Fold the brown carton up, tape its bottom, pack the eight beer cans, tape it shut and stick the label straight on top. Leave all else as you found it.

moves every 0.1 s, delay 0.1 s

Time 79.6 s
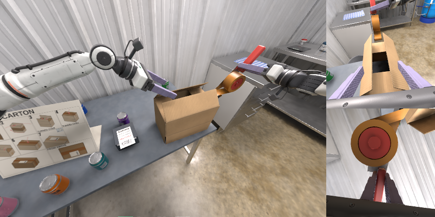C546 R601564390456515589419450468022e627530259 L505571347574561529536500407100e394541286 E500546

R499507500500500501500 L500510500
R497520500499500502500 L500528501
R496527500499500503500 L500538502
R495522500 L499536501
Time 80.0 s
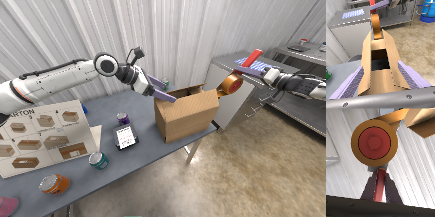C546 R600572390455515588421448469022e626534261 L505581348574561528536500407100e394546285 E500546

R495513499 L499529500
R494506497 L499524499e500506499
R494505497 L499525499e500506499
R495504498 L499526499
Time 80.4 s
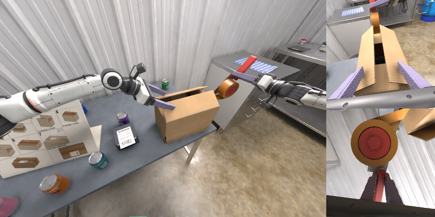C546 R597576390455515588421448469022e626537261 L505590348574560529536501407100e394550285 E500546

R495503499 L499525499
R493502498 L499524499
R491502497 L498522498
R489500496 L498517498
